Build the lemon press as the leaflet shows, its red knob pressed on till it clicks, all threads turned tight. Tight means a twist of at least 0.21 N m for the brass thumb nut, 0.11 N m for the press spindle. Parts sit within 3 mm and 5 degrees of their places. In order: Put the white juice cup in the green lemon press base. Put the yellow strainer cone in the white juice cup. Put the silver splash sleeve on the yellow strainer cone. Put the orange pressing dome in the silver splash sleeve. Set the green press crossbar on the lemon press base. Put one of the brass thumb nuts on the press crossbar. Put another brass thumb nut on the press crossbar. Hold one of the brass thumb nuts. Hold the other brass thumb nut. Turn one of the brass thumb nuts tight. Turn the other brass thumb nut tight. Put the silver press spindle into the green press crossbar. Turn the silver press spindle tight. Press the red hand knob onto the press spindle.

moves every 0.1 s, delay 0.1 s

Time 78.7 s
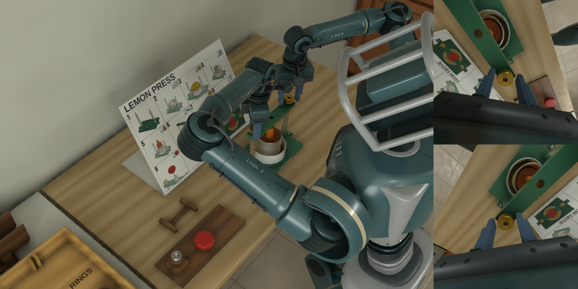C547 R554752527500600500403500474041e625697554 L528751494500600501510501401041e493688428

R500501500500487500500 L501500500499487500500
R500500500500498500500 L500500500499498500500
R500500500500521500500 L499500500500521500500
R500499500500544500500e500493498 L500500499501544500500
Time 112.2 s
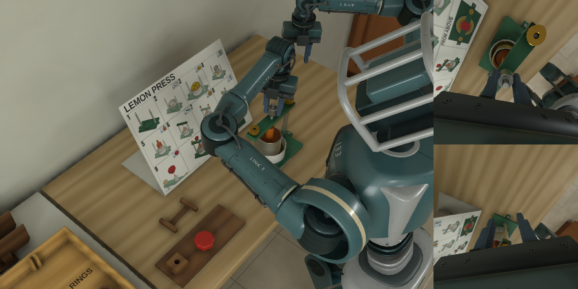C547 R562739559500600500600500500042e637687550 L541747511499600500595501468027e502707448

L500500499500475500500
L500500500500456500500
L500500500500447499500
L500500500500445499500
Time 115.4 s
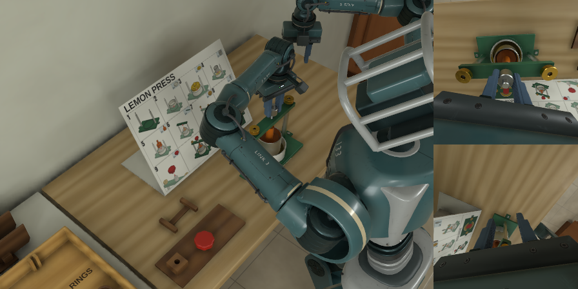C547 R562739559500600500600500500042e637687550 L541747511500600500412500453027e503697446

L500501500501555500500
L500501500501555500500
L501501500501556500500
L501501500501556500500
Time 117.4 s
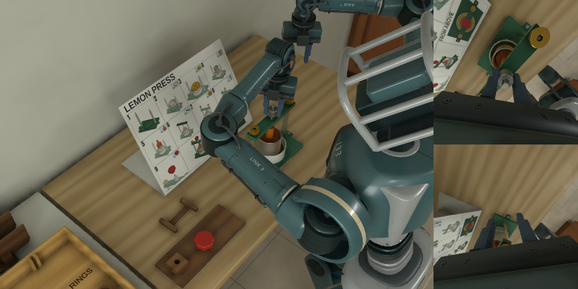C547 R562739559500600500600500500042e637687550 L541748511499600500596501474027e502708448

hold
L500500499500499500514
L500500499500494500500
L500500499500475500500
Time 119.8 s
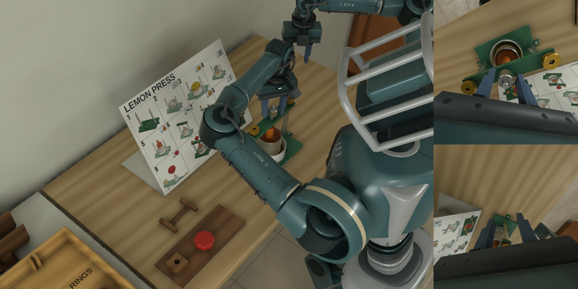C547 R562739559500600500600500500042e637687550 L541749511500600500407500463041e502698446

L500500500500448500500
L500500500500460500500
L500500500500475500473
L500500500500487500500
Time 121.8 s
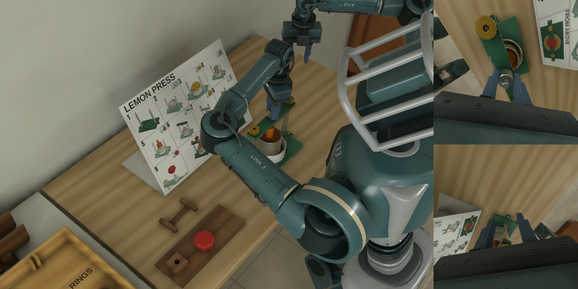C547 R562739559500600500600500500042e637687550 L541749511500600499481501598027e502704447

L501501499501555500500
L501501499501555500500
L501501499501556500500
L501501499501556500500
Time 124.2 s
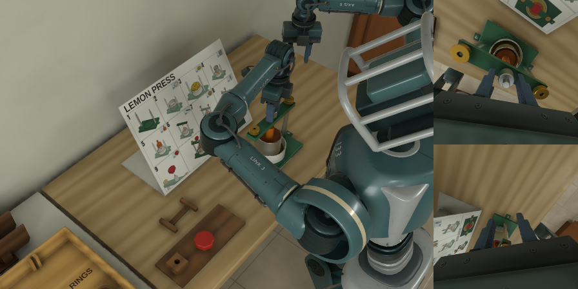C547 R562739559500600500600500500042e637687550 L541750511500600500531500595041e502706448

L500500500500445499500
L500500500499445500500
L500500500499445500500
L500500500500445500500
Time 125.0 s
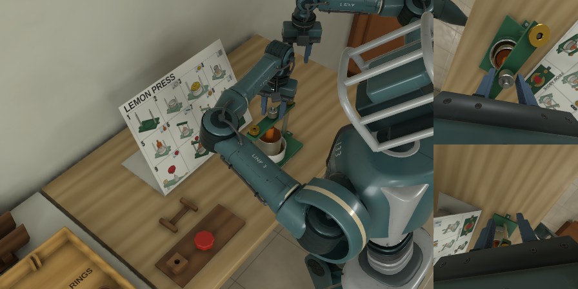C547 R562739559500600500600500500042e637687550 L541750511500600500406500534041e502701447

L499500500500445499500
L499500500500445500500
L500500500500446500500
L501500500500448500500
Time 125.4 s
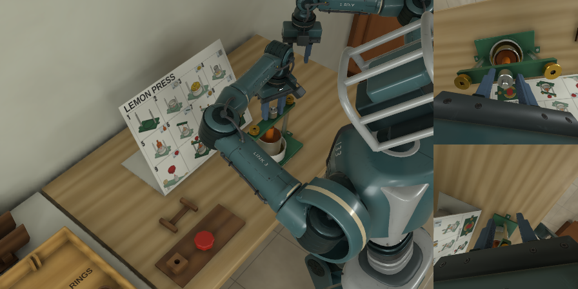C547 R562739559500600500600500500042e637687550 L541750511500600501417500444041e502698446

L500500500499460500500
L500500500499475500473
L500500500500487500500
L500500500500499500500
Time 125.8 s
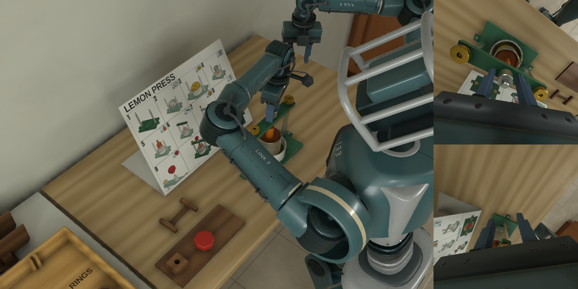C547 R562739559500600500600500500042e637687550 L541750511500600500463500407038e503696446

L500500500500522500500
L500500500500543500500
L500500500500553500500
L500500500500555500500
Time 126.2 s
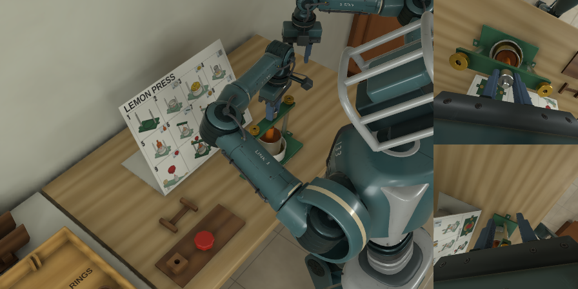C547 R562739559500600500600500500042e637687550 L541750511500600500438500422027e503697446

L500500500500555500500
L500500500501555500500
L500500500501556500500
L500500500501556500500
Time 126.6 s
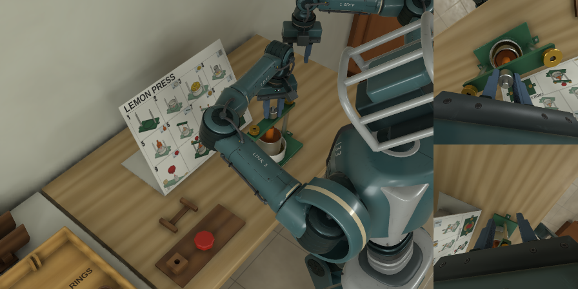C547 R562739559500600500600500500042e637687550 L541750511500600500402500482027e502700447

L501500500501555500500
L501500500501555500500
L501500500501555500500
L501500500501555500500
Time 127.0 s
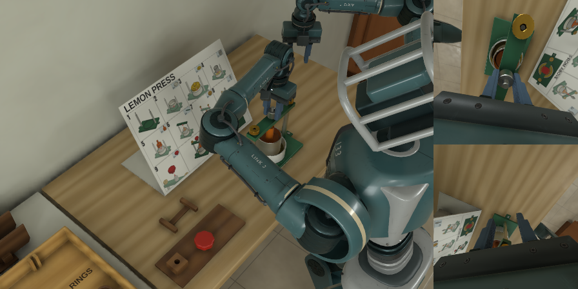C547 R562739559500600500600500500042e637687550 L541750511500600499428501569027e502703447

L501500500501556500500
L501500499501556500500
L501500499501555500500
L501500499501555500500
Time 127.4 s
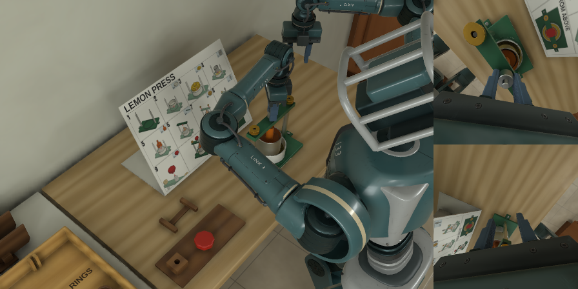C547 R562739559500600500600500500042e637687550 L541750511500600499492501600027e502705448

L501500499501555500500
L501500499501556500500
L501500499501556500500
L501500499501555500500
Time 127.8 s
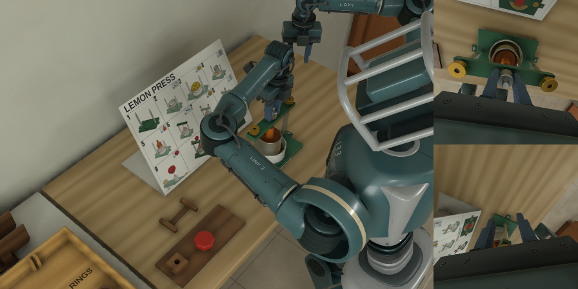C547 R562739559500600500600500500042e637687550 L541751511500600499575501566027e502707448

L501500498501555500500
L501500498501553500500
L501500498500540500500
L501500498500525500500
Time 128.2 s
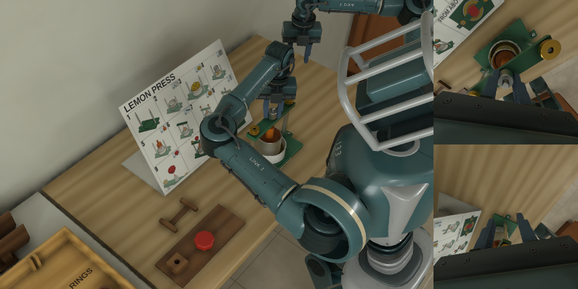C547 R562739559500600500600500500042e637687550 L541751511499600500600501490027e502708448

L501500498500512500500
L500500498500504500500
hold
hold
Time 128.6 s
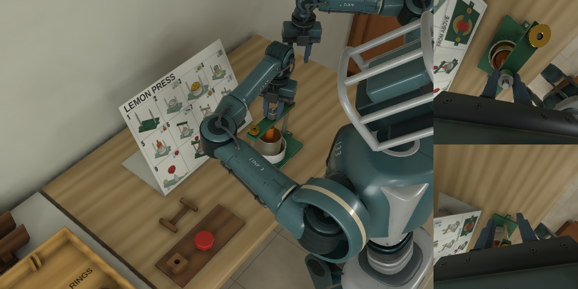C547 R562739559500600500600500500042e637687550 L541751511499600500595501467027e502709448

L500500498500499500514
L500500498500494500500
L500500499500475500500
L500500500500456500500
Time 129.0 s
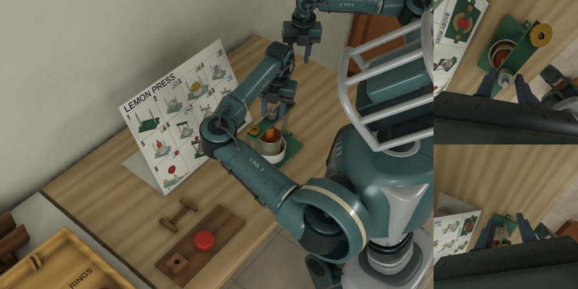C547 R562738559500600500600500500042e637687550 L541751510499600500597501475041e502709448

L501500501500447499500
L500500500500445499500
L500500500500445500500
L500500500500445500500
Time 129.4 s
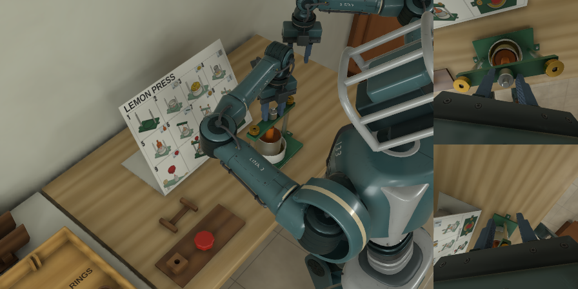C547 R562739559500600500600500500042e637687550 L541751511500600500591500542041e502708448

L500500500500445500500
L500500500499446500500
L500500500500446499500
L500500500500445499500
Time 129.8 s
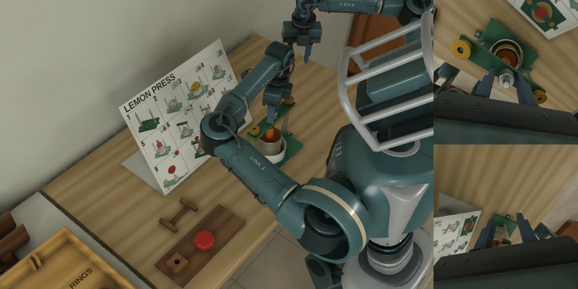C547 R562739559500600500600500500042e637687550 L541751511500600499531501595041e502706448

L500500500500445500500
L500500500499445500500
L500500500500446500500
L500500500500445500500
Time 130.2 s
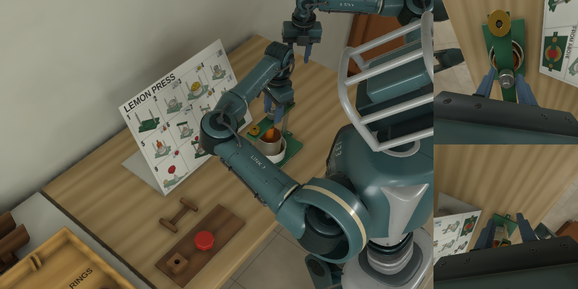C547 R562739559500600500600500500042e637687550 L541751511500600500442501582041e502705447

L500500500500445499500
L500500500500445499500
L500500500500446500500
L500499500500446500500
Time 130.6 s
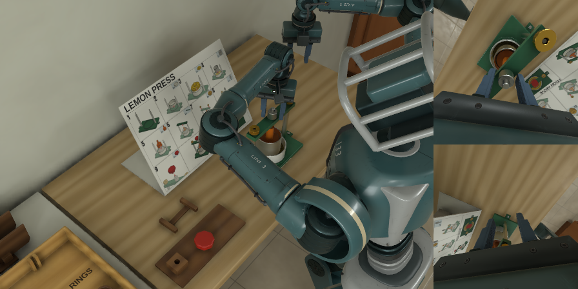C547 R562739559500600500600500500042e637687550 L541751511501600500401500513041e501703447

L500500500499445500500
L499500500499445499500e502490499
L500500500500445500500
L500500500500448500500
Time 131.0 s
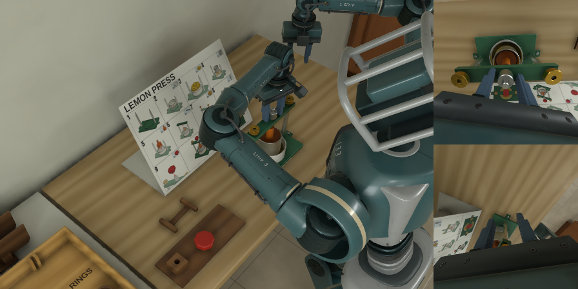C547 R562739559500600500600500500042e637687550 L541751511500600500423500436041e502700446

L500500500500461500500
L500500500500475500473
L500500500500487500500
L500500500500498500500
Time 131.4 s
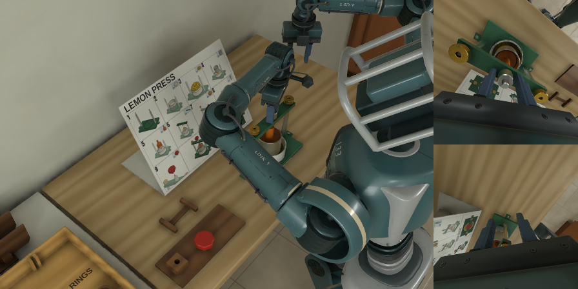C547 R562739559500600500600500500042e637687550 L541751511500600501465500406034e503697446

L500500500500520500500
L500500500500541500500
L500500500500550500500
L500500500500551500500
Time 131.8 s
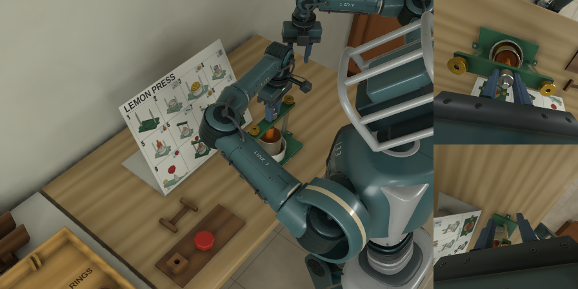C547 R562739559500600500600500500042e637687550 L541751511500600500432500426027e502698446

L500500500500552500500
L500500500501552500500
L500500500501551500500
L500500500501551500500
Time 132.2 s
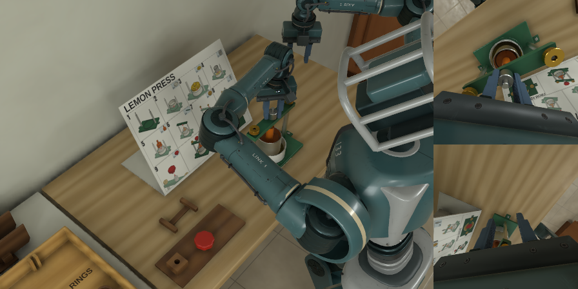C547 R562739559500600500600500500042e637687550 L541751511500600500400500495027e502701447

L501500500501552500500
L501500500501552500500
L501500500501552500500
L501500500501552500500
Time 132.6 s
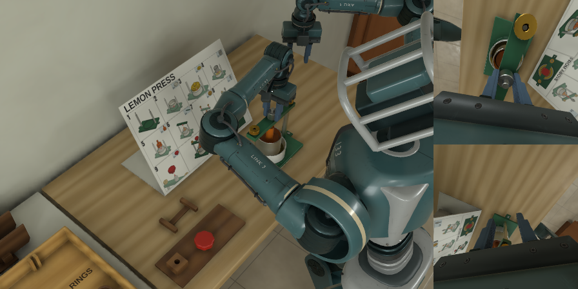C547 R562739559500600500600500500042e637687550 L541751511500600499425501566027e502704447

L501500500501551500500
L501500500501551500500
L501500499501552500500
L501500499501552500500
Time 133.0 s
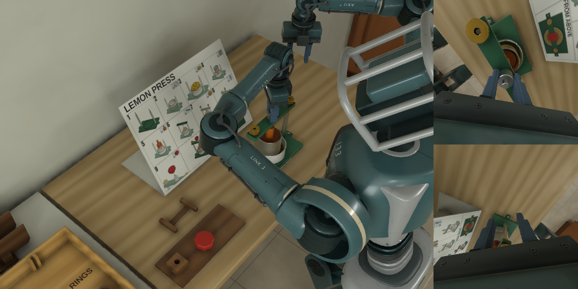C547 R562739559500600500600500500042e637687550 L541752511500600499493501600027e502705448

L501500499501552500500
L501500499501550500500
L501500499501538500500
L501500499501525500500
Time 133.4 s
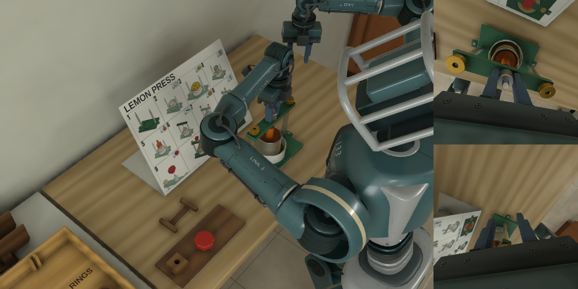C547 R562739559500600500600500500042e637687550 L541752511500600499562501579027e502707448

L501500499500517500500
L501500499500513500500
L501500499500508500500
hold
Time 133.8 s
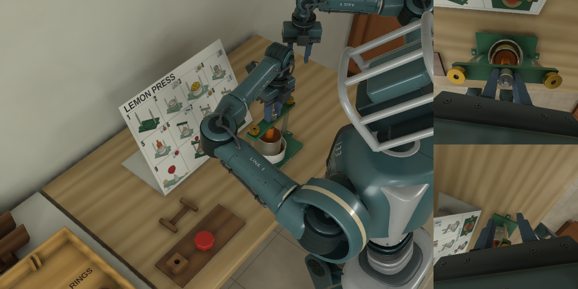C547 R562739559500600500600500500042e637687550 L541752511500600499576501565027e502708448

hold
L500500500500502500517
hold
hold
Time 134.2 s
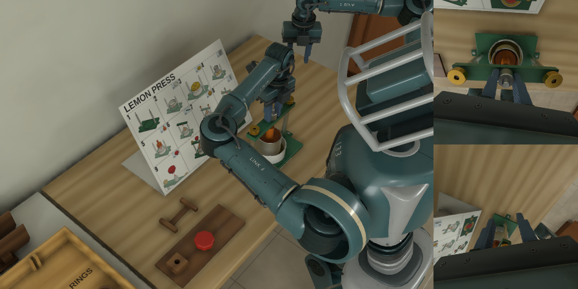C547 R562739559500600500600500500042e637687550 L541752511500600500578501563032e502708448

hold
hold
hold
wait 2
L500495500
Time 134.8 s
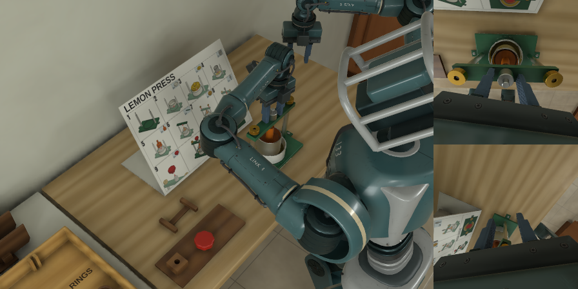C547 R562739559500600500600500500042e637687550 L541752511500600500579501562044e502708448

L500488500
L500480500
L500473500
L498474495
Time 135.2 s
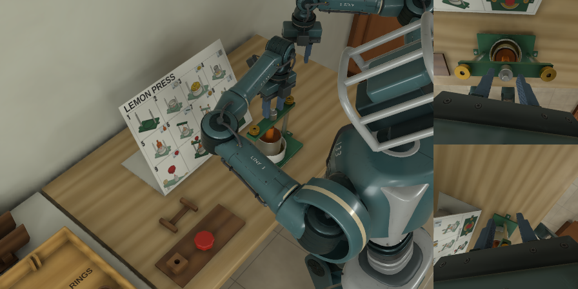C547 R562739559500600500600500500042e637687550 L541745511500600500579501562044e502705448

L493483486500499500500e491483486
L486493473500498499500e480485474
L481500460500498499500
L478505453500497500507
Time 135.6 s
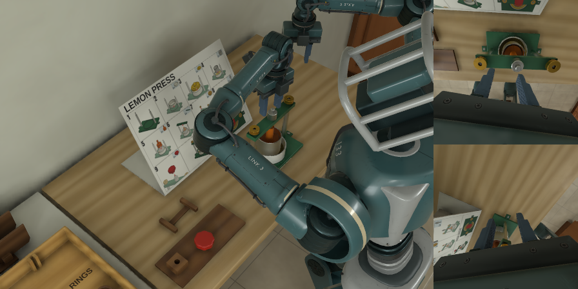C547 R562739559500600500600500500042e637687550 L537739502500600500578500563044e498698442

L475509452500497500500
L474513453499497500510
L473516454499497500500
L473519456499497500507
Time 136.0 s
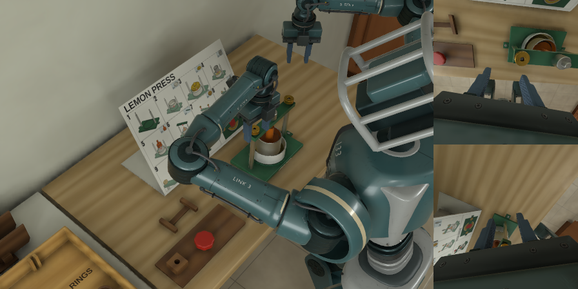C547 R562739559500600500600500500042e637687550 L526744481500600500575500566057e485701423

L473521457499497500500
L473522457499498500504
L472523458500498500500
L473524458500497500500e498512444
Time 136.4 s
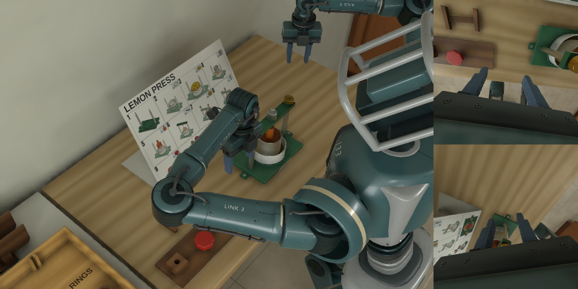C547 R562739559500600500600500500042e637687550 L514753463500600500572500569068e478708401

L474525458499497500500
L475525458499497500500
L476526458499497500500
L477527459500497500500
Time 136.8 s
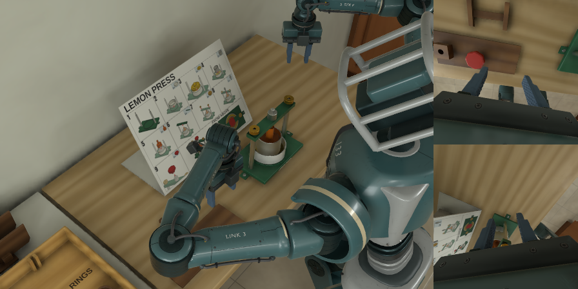C547 R562739559500600500600500500042e637687550 L503764444500600500569500573068e479715376

L478530460500497501500
L482530467
L489526479499498500500
L494518489
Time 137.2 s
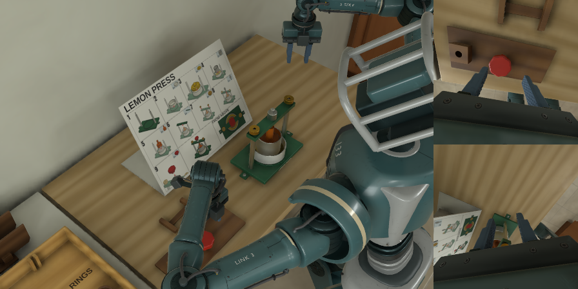C547 R562738559500600500600500500042e637687550 L495777429500600500566500575068e487719355

L497508496
hold
hold
L500500501500496500500
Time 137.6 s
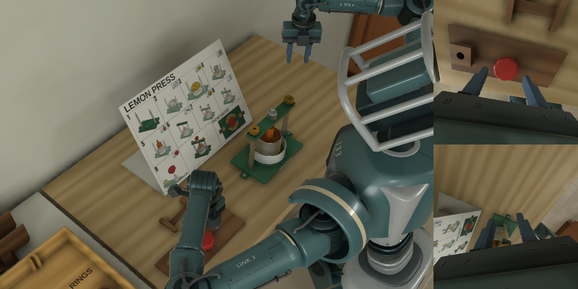C547 R562739559500600500600500500042e637687550 L494780427500600499565500576068e489720352

L500501501500491500500
L499502501500486500500
L499504500500484500500
L499508500500485500500
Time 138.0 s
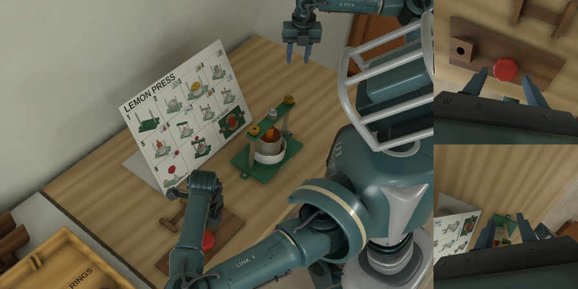C547 R562739559500600500600500500042e637687550 L493781427500600499553500585068e488720353

L500513500500488500500
L500516500500494500500
L500516500500498500460
L500510500500499500460
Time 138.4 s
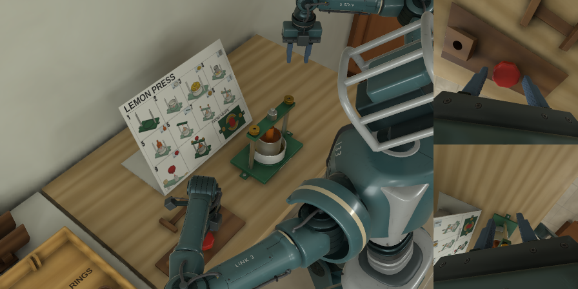C547 R562739559500600500600500500042e637687550 L493786427500600499540500592068e488722353

L500503500500498500460
L500500500500499500460
L500500500500500500490
L500500500500500500490
L500500500500500500490
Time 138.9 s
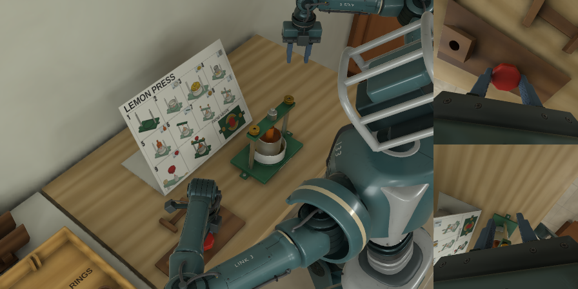C547 R562739559500600500600500500042e637687550 L493788427500600499538500592052e488723353

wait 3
L500494500
L501487501
L504482508500501500500
L508478517500502500500e490492516
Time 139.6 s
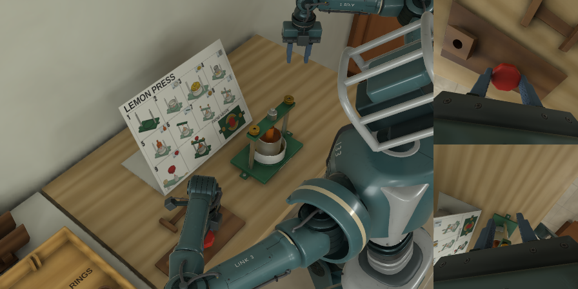C547 R562739559500600500600500500042e637687550 L494785428500600499538500592052e488722353

L513474526500503500500e486493529
L517470533500504500500e483492537
Re501498499 L519470537500504500500
L519469538500504500500
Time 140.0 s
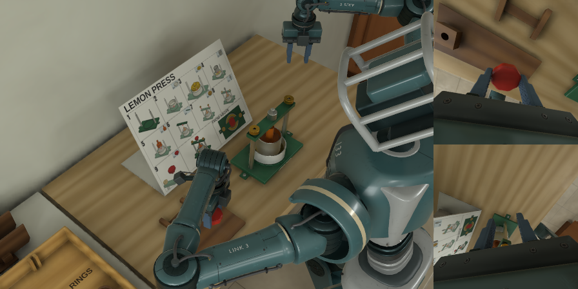C547 R562739559500600500600500500042e637687550 L500773440500600499543501590052e483719365

L519470539501504500500
L520472538501504499500
L520471539500504499500
L520472539500504500500
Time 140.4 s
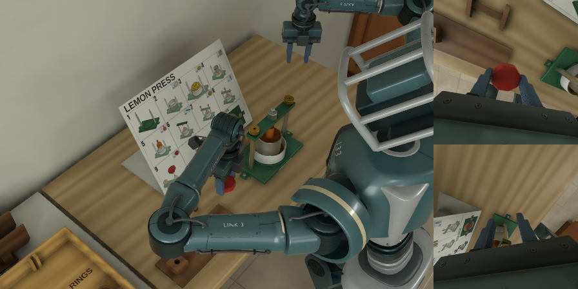C547 R562739559500600500600500500042e637686550 L507761454500600500548500588052e478714386

L521473539500504500500
L521474540501504500500
L522476540501505500500
L522477540500505500500
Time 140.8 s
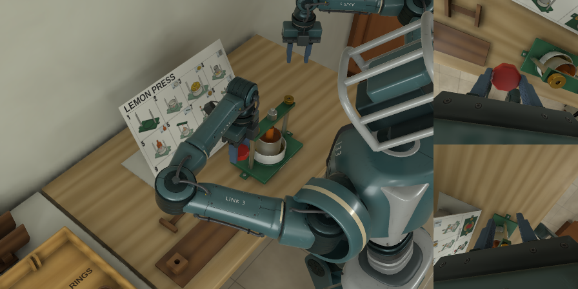C547 R562739559500600500600500500042e637686550 L517748474500600499554500584052e480707407

L522478541500504500500
L523479542501504500500
L522480542501504500500
L522481542501504500500e529482538
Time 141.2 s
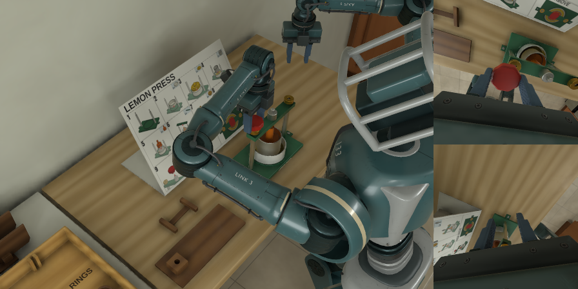C547 R562739559500600500600500500042e637686550 L527738492500600499560501580052e488701427

L522483542501504500500e532476533
L520488539501504501500e532480529
L514497529501503501500
L509505519501502500500
